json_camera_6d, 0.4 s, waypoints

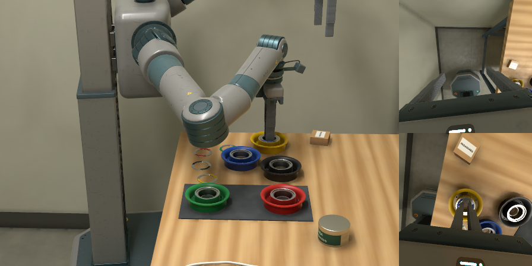R 202 4 1920, 2 91 41, 9 41 -91, 11. L 399 -342 2141, 2 91 42, 10 41 -91, 128. Camera 845, -2 -91 -41
{"right": {"position": [0.202, 0.004, 1.920], "rotation": [0.995, -0.055, 0.079, 0.095, 0.411, -0.907], "gripper": 0.011}, "left": {"position": [0.399, -0.342, 2.141], "rotation": [0.995, -0.054, 0.081, 0.096, 0.413, -0.906], "gripper": 0.128}}

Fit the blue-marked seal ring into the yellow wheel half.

{"right": {"position": [0.201, 0.008, 1.921], "rotation": [0.995, -0.055, 0.079, 0.094, 0.411, -0.907], "gripper": 0.013}, "left": {"position": [0.400, -0.342, 2.141], "rotation": [0.995, -0.055, 0.081, 0.096, 0.412, -0.906], "gripper": 0.128}}
